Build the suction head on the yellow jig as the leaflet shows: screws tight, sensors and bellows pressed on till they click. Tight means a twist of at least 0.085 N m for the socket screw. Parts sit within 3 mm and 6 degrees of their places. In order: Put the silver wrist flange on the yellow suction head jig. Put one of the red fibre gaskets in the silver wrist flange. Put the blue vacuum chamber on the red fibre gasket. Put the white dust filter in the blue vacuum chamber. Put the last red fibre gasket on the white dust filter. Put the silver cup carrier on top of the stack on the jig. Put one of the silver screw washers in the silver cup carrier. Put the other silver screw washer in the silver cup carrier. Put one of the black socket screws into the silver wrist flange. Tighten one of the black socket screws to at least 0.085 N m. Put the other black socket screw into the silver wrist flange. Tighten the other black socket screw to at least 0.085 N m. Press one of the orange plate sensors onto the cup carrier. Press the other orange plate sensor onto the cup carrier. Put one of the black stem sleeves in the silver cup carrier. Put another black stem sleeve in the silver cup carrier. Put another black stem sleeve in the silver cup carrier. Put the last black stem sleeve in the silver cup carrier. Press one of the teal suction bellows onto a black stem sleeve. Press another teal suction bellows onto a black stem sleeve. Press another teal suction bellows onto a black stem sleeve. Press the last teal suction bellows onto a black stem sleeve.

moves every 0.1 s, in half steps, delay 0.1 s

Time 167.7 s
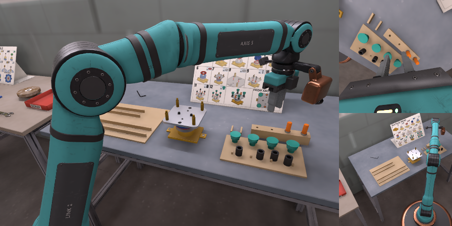C531 R585594400499600500582501557032

R546532491499482497500
R518532497
R503526499
R498516499
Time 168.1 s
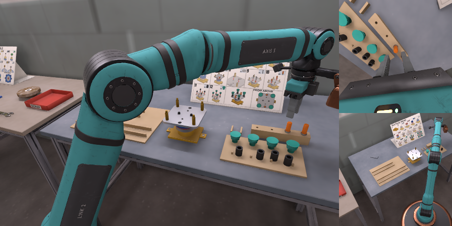C531 R597599398500600500573500568032

hold
hold
R497498501
hold
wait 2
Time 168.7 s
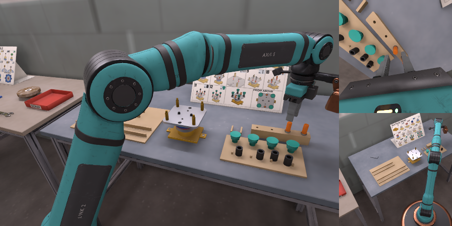C531 R597602398500600500573500568032

hold
hold
R496496500
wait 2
R497512501
R497530501
R496548502
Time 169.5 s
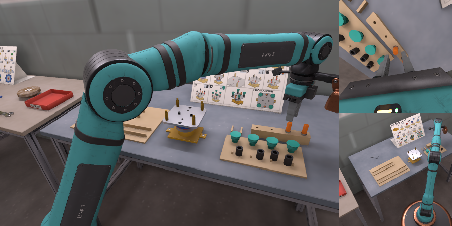C531 R597602398500600500573500568032

R496552502
R497544501
R496532500
R497516498
